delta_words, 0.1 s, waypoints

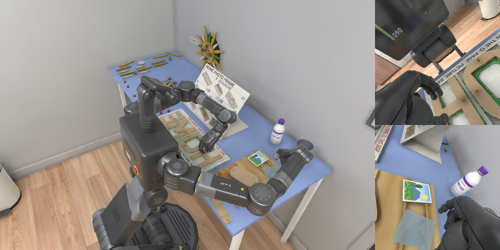R 470 991 823, -1 100 0, -4 0 100, 60, tips 15 -5 125, 15 97 125, 6 44 74, -10 40 66, -22 39 59. L 108 986 930, 1 100 -1, 86 0 50, 34, tips 15 -22 124, 24 -71 125, 6 -71 125, -9 -40 66, -21 -39 59. Base. Camera 1068, 0 66 75, 100 0 0

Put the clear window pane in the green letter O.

R right 6 down 5 away 8 ccw 2 open 1t500500500i500500500m500500500r500500500l500500500 L right 0 close 1t500500500i500501500m500500500r500500500l500500500 B500500500
